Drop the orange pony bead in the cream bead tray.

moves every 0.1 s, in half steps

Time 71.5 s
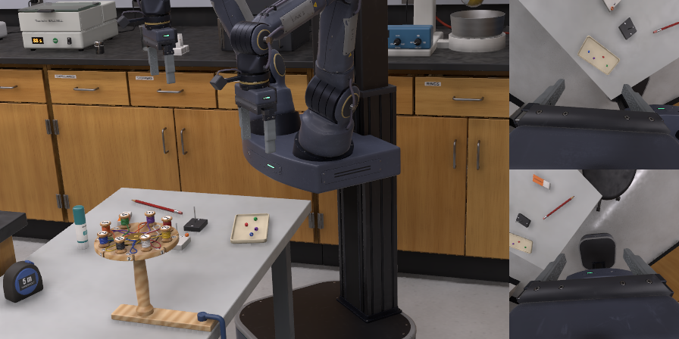C519 R434617780500600500456500590110e466557851 L493637691500600500456500590110e546557745

R500498503 L500498503500500500460
L489502500500502500460
L470506496500508500460
L443514490500512500500
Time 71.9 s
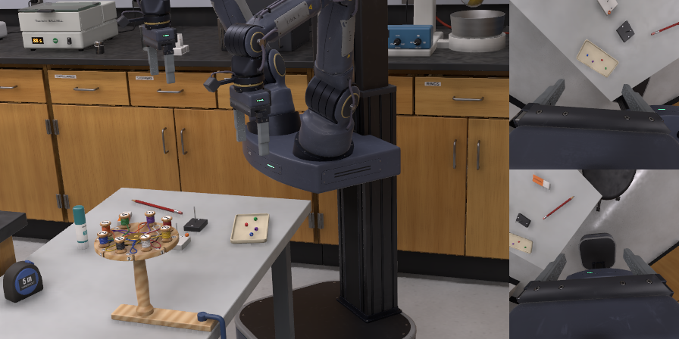C519 R434617780500600500456500590110e466557851 L488638690500600500460500592105e543557743

L421522484499514501500
L408530480499516501460
L405538480500518500460
L406552482500518500460
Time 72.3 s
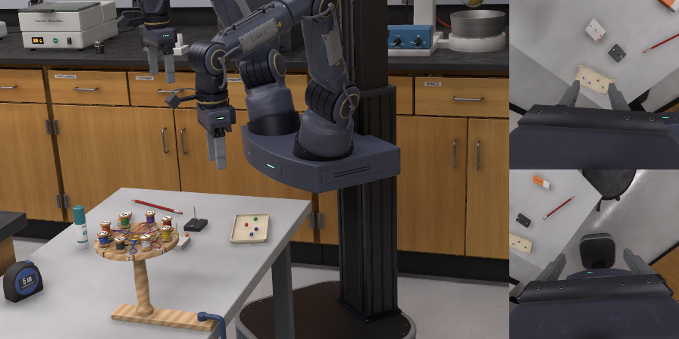C519 R433617780500600500456500590110e466557851 L468646685501600501472499596047e529564733

R503500503 L415564484499518501470
L430576486499518501500
L449586490499518501500
L467582493499514501500
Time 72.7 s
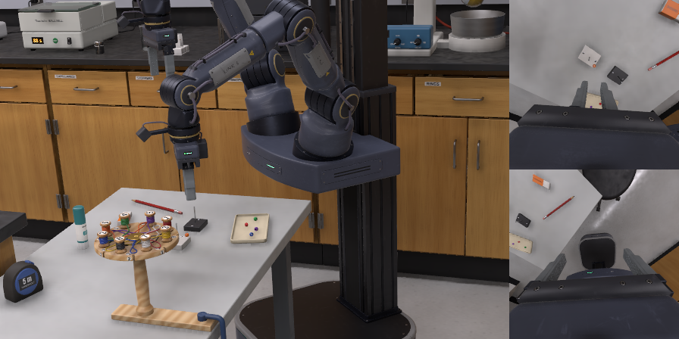C519 R434617780500600500456500590110e466557851 L454664682501600501485499599024e515575725

L480574498499512501500
L492556500499508501500
L499538501499504501500
L501520501
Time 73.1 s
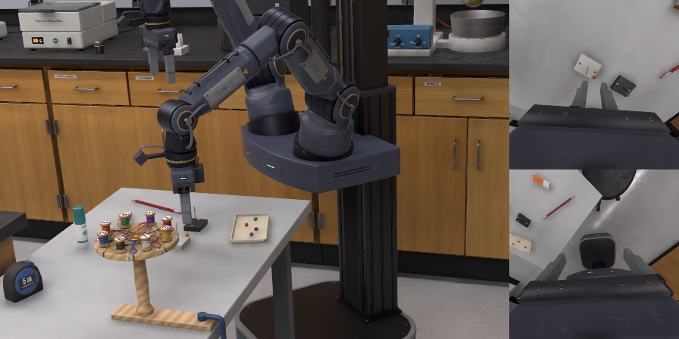C519 R434617780500600500456500590110e466557851 L452675682500600500490500599024e510581721

hold
hold
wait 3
L501496504
hold
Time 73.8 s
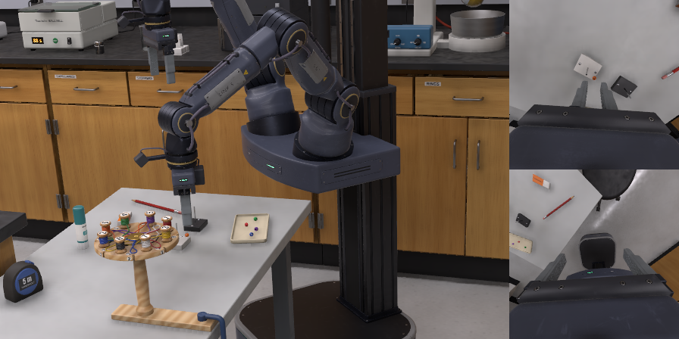C519 R434617780500600500456500590110e466557851 L452676682500600500490500599024e510581721

L501496504
hold
hold
L500508503
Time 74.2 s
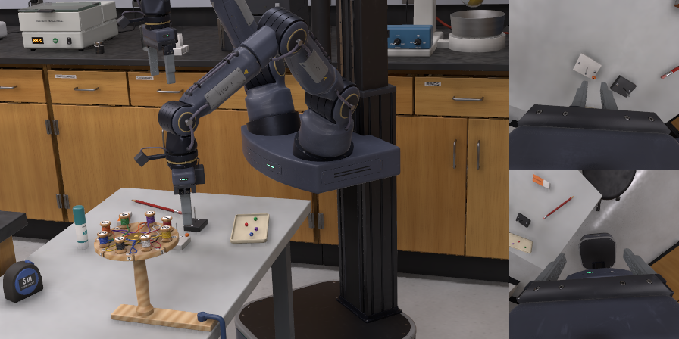C519 R434617780500600500456500590110e466557851 L452675682500600500490500599024e510581721

L499520501
R500498503 L500526500
L500524500
L501518501
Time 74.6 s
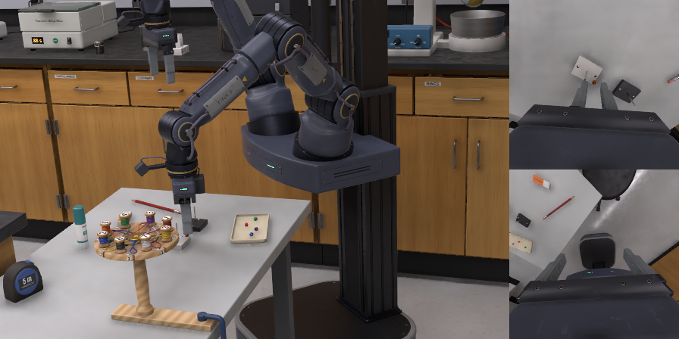C519 R434617780500600500456500590110e466557851 L452681682500600500490500599024e509583720

L500514503
L500510503
L500506503
hold
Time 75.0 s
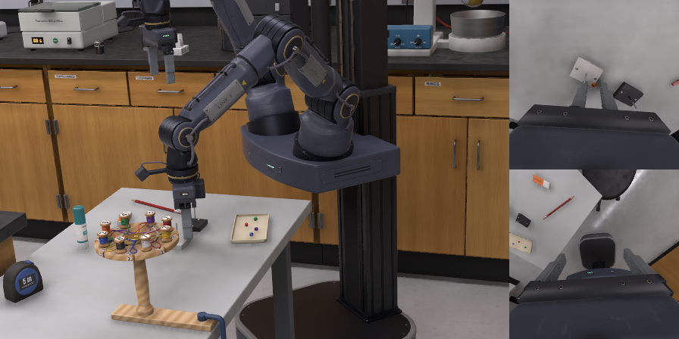C519 R434617780500600500456500590110e466557851 L452684682500600500490500599024e508584719

hold
L501498501500500500476
hold
hold
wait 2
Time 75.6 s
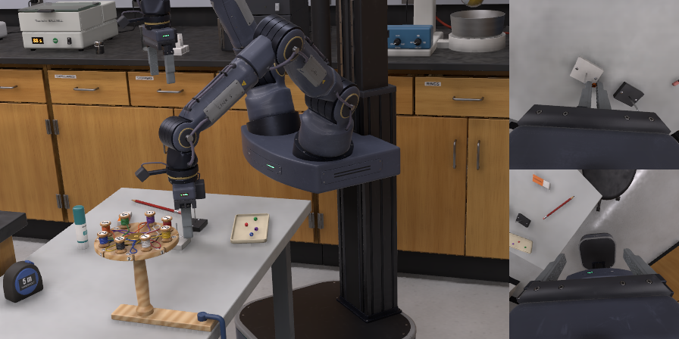C519 R434617780500600500456500590110e466557851 L452684682500600500490500599009e508585719

hold
hold
hold
L500480503
L504462504
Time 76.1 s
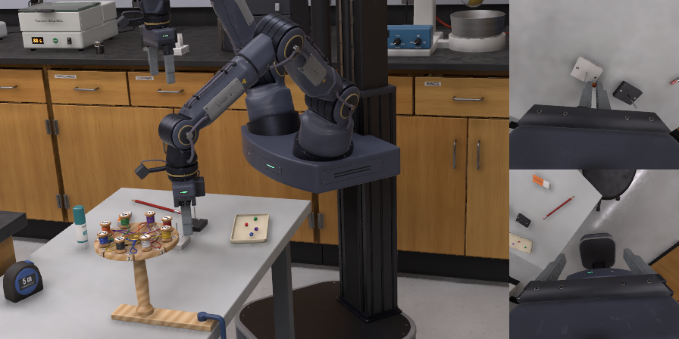C519 R434617780500600500456500590110e466557851 L452682682500600500490500599008e508584720

L521448507500504500500
L543446511500508500500
L571466516500510500500
L589488520500514500500
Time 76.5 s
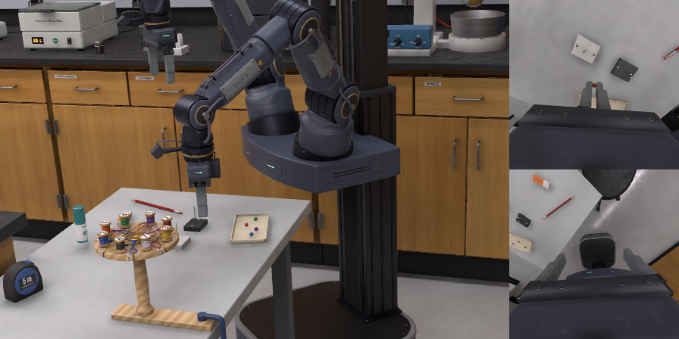C519 R434617780500600500456500590110e466557851 L463673684500600500496500600008e517576723

L592500520500514500500
L584506520500512500500
L562522516500512500500
L543538511499510499500
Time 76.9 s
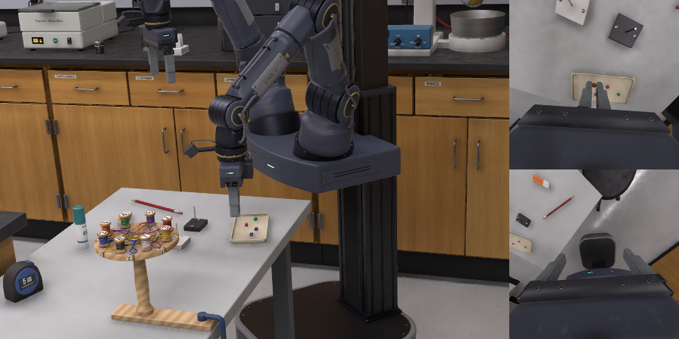C519 R434617780500600500456500590110e466557851 L479676688499600500506500600008e528570726

L523542505
L509536503500502500500
L503528503
L500518503
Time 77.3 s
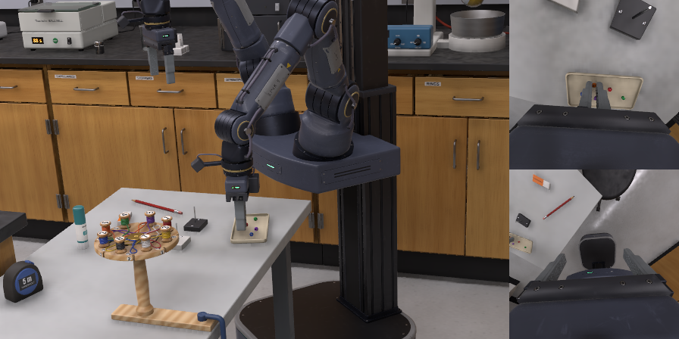C519 R434617780500600500456500590110e466557851 L481684688500600500507500600008e527572724

L500508503
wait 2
L501496501500500500514
L500496503500500500507
L500498503
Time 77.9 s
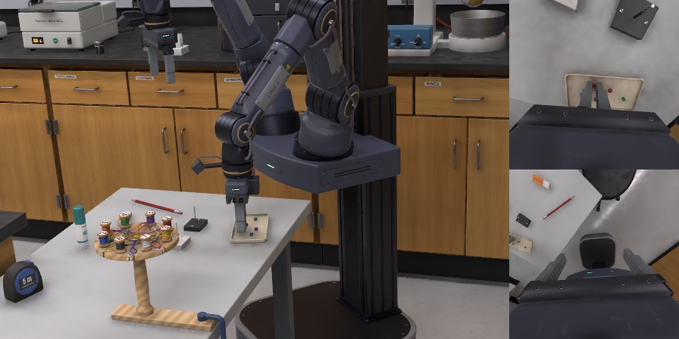C519 R434617780500600500456500590110e466557851 L481685688500600500507500600008e527572723

hold
hold
hold
L501496501
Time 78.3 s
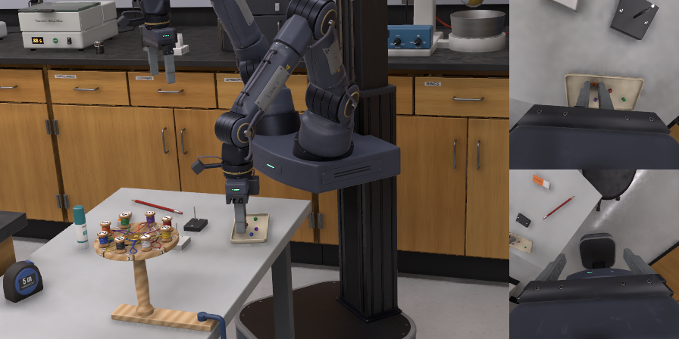C519 R434617780500600500456500590110e466557851 L481685688500600500507500600015e527572723

L501484501
L500468503
L500450503
L501436504500500500540
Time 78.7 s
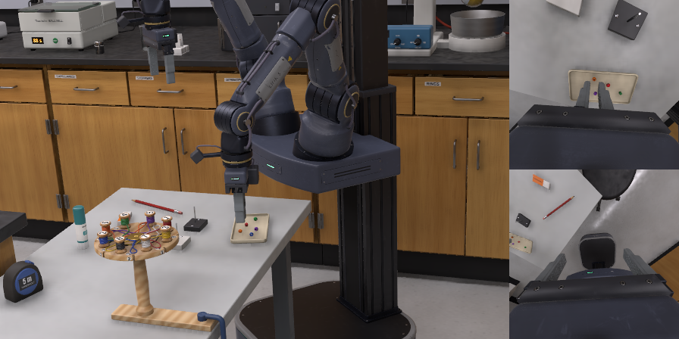C519 R434617780500600500456500590110e466557851 L481677688500600500507500600015e529570726

L504422507500500500540
L507416513500500500540
L515420522500500500540
L520432531500500500540
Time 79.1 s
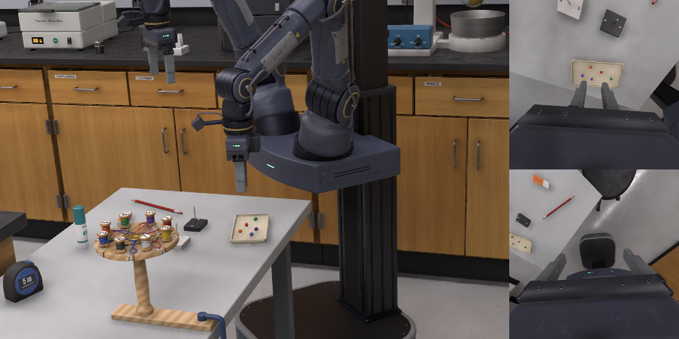C519 R434617780500600500456500590110e466557851 L483660691499600500507500600035e536563734

L519456529501500499540
L515472525501500499540
L509488514500500500540
L503494506500500500540
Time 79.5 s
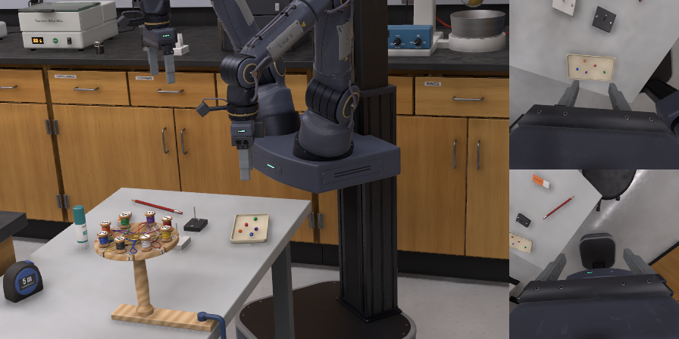C519 R434617780500600500456500590110e466557851 L486655695500600500507500600063e540560739

L501498501500500500540
L500500503500500500540
hold
hold
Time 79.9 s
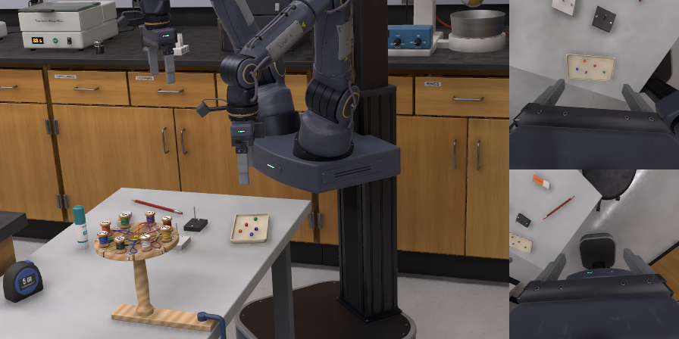C519 R434617780500600500456500590110e466557851 L486655695500600500507500600110e540560739

hold
L501498501
hold
hold
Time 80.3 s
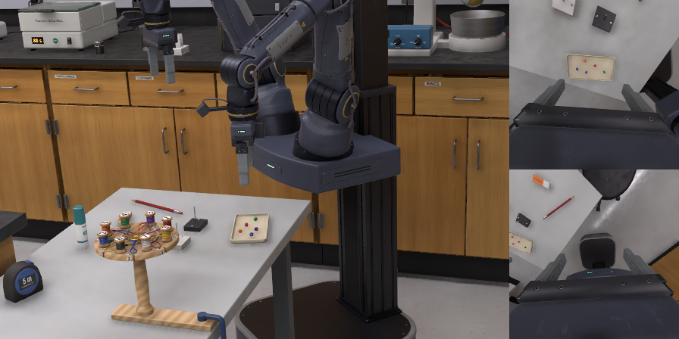C519 R434617780500600500456500590110e466557851 L486655695500600500507500600110e540560739

hold
hold
hold
hold
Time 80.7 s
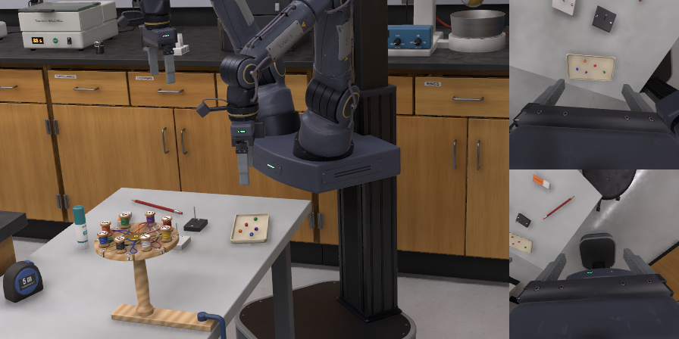C519 R434617780500600500456500590110e466557851 L486655695500600500507500600110e540560739

done
